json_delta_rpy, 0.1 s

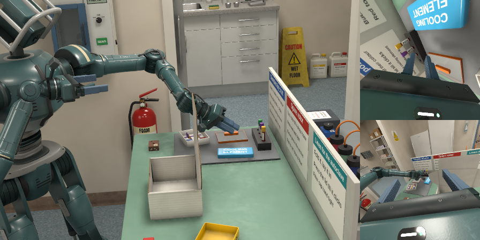R 377 37 1271, 43 90 -7, 90 -43 -2, 110. L 555 510 982, 58 57 -58, -77 13 -63, 26. Base. Camera 1522 -929 1716, -60 71 -37, 78 63 -7

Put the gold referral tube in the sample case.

{"left": {"position": {"x": 9.3, "y": 2.5, "z": -0.2}, "rotation": {"roll": 6.2, "pitch": 3.3, "yaw": -4.8}}}
